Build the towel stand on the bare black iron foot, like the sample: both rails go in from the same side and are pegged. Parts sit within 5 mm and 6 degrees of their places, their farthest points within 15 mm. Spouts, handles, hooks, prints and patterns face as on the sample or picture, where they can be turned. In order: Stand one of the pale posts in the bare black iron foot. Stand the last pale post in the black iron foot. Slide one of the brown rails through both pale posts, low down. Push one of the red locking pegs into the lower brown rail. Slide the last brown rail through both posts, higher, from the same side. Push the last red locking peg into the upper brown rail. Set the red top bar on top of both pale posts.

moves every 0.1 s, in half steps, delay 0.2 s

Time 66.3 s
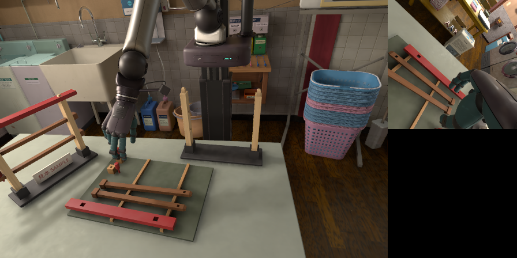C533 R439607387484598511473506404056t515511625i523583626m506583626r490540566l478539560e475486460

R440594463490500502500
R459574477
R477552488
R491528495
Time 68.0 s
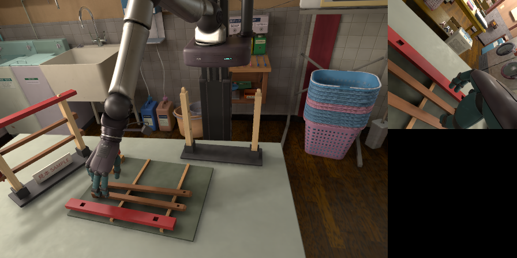C533 R427627378483598505473500404056t515511625i523583626m506583626r490540566l478539560e466507452

R499520503t500512500i500488500m500487500
R499528503499498498500t500510500m500494500
R499534503t500503500i500494500m500496500
R498534501i500499500m500499500
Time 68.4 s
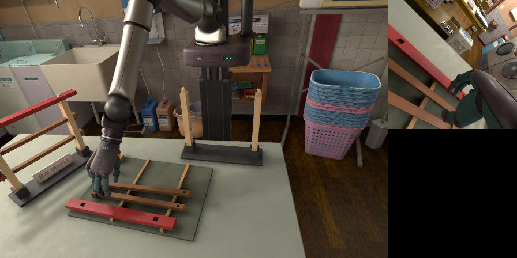C533 R426630378483598505473500404032t515524625i523571626m506570626r490540566l478539560e465509452

R498532501498500501500t500505499i500495499m500495499r500500499
R499530503t500501500i500498500m500499500r500499500
R499522503t500506499i500496499m500496499r500500499l500500499
R499514503t500499500i500501500m500501500r500500501l501500500
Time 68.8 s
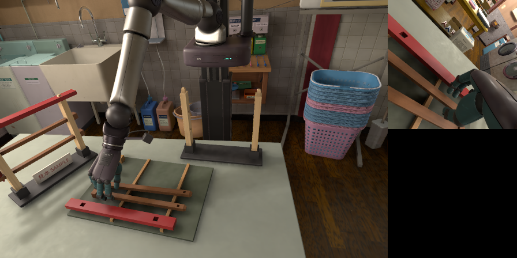C533 R426636378484599504474500404024t515527624i523566625m506566625r490540566l478539559e464514451

R501508502t500499500
hold
hold
hold
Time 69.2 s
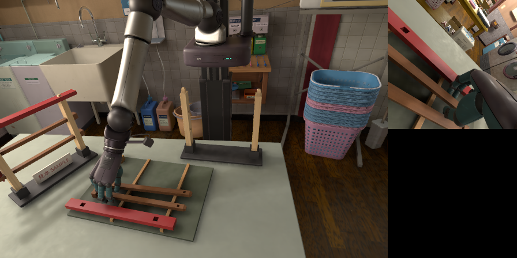C533 R426638378483599504474500404025t515527624i523567625m506567625r490540566l479539559e464516450

Rt501507500i498493500m498492500
Rt501509500m498491500
Ri498493500
Ri499496500
Rt500506500i499494500m500496499
